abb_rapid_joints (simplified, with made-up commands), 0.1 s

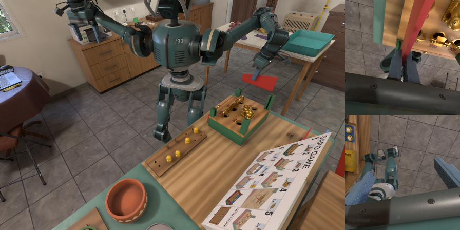R joints 162 57 -121 99 -49 115 -139, 329 -318 444, 0 0 -100, 0 -100 0, 110. L joints 69 145 -64 131 122 -96 56, 101 454 236, -9 -19 -98, 91 -41 0, 5. Torso joints 427. Base. Camera 955 399 712, -66 -33 -68, -39 92 -7
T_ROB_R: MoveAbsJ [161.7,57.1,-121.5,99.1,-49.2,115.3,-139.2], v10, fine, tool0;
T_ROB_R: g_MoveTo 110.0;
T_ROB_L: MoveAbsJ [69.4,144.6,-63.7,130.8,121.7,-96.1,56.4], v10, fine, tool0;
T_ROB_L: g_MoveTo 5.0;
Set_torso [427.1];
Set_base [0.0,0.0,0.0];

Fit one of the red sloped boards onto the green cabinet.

T_ROB_L: MoveAbsJ [69.5,144.3,-65.2,131.2,120.3,-95.0,56.1], v60, fine, tool0;
T_ROB_L: g_MoveTo 0.1;
Set_base [-0.1,0.0,0.0];
